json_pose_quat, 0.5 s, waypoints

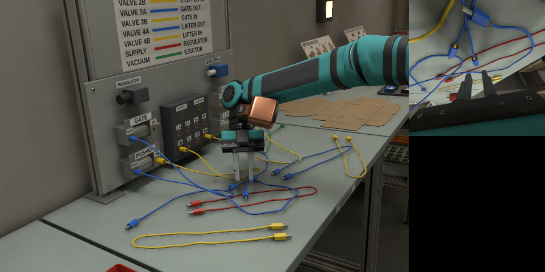R 592 312 55, -56 27 -78, -43 -90 0, 23. Camera -236 702 472, 90 -31 -31, -35 -93 -7
{"arm": {"position": [0.592, 0.312, 0.055], "rotation": [0.071, -0.921, 0.209, 0.322], "gripper": 0.023}}

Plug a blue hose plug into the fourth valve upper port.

{"arm": {"position": [0.581, 0.317, 0.017], "rotation": [0.073, -0.921, 0.209, 0.321]}}
